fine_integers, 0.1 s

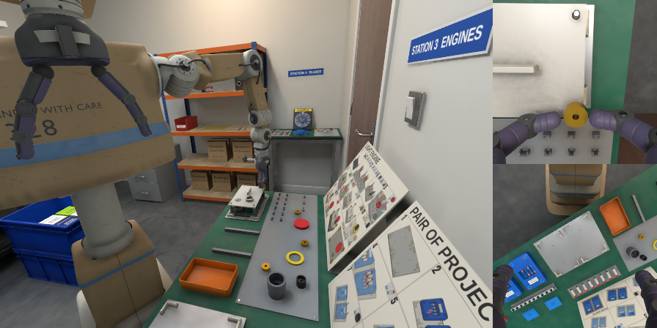R 284 10 1228, 0 0 -100, 0 100 0, 126, tips 0 -74 146, 0 74 147. L 15 605 845, -1 0 -100, -57 82 0, 26, tips 0 22 130, 0 -21 131. Base. Camera 674 -28 1287, -72 60 -34, 66 75 -7
28393,984,122833,2,-31394,38,12610,0,-7438,14612,0,7363,14674,1480,60533,84527,9426,-29874,-8,2618,0,2175,13023,0,-2103,13107,0,0,0

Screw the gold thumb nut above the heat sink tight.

28407,991,122829,3,-31406,40,12610,0,-7436,14613,0,7360,14675,1553,60534,84541,9329,-29916,-17,2353,0,1871,13023,0,-1809,13103,-6,4,1
